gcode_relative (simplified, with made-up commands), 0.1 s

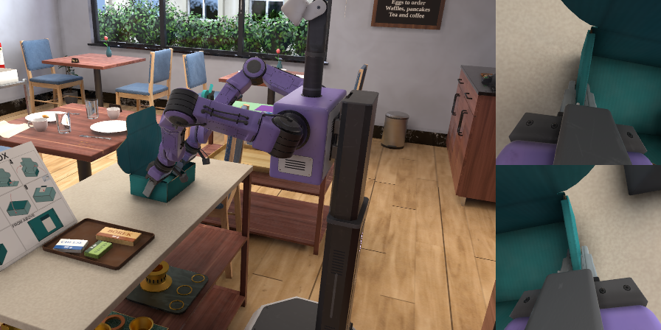R 609 -82 31, 50 -1 -87, 3 -100 2, 14. L 601 144 32, 49 3 -87, 2 -100 -2, 14. Base. Camera -261 1392 722, 33 -87 -36, -93 -37 3

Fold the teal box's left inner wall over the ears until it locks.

T1 G91 G1 X0.1 Y0.0 Z-0.5 A0.1 B-0.1 C0.2 S10.6
T2 G91 G1 X0.6 Y-0.2 Z-0.1 A-0.1 B-0.1 C-0.1 S11.4
